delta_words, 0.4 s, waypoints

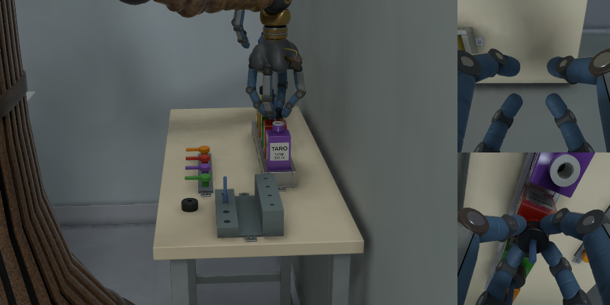R 109 496 1697, 1 100 0, -93 0 37, 31, tips 0 -25 179, 24 0 178, 1 25 179, -26 0 178. L 72 409 2151, -1 100 0, -73 0 68, 50, tips 0 35 178, 35 0 178, 0 -35 178, -35 1 178. Base. Camera 656, 0 34 94, 100 1 0

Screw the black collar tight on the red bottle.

R right 0 cw 49 close 15t500512494i484500492m499482491r517499492 L right 0 open 1t500500500i501500500m500500500r500500500 B500500500
